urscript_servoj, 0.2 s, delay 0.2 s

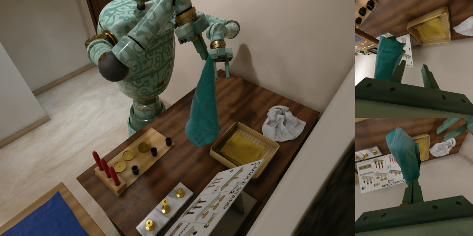R joints 113 26 -61 102 134 -138 124, 501 -92 500, 51 11 -85, -5 99 9, 2. L joints 71 46 -59 133 74 -81 63, 482 76 314, 60 -53 -60, 66 75 0, 42. Torso joints 314. Base. Camera 897 -651 897, -48 50 -72, 74 67 -2
servoj([1.9636, 0.4474, -1.0606, 1.7762, 2.3322, -2.4132, 2.1565]) # right
rq_move(251) # right
servoj([1.2456, 0.8026, -1.0254, 2.3254, 1.2910, -1.4207, 1.1012]) # left
rq_move(157) # left
set_torso([0.314])
set_base([0.000, 0.000, 0.0000])

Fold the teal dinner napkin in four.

servoj([1.9644, 0.4473, -1.0618, 1.7763, 2.3319, -2.4133, 2.1583]) # right
rq_move(255) # right
servoj([0.9028, 0.8305, -0.9948, 2.4019, 0.7674, -1.0643, 0.9920]) # left
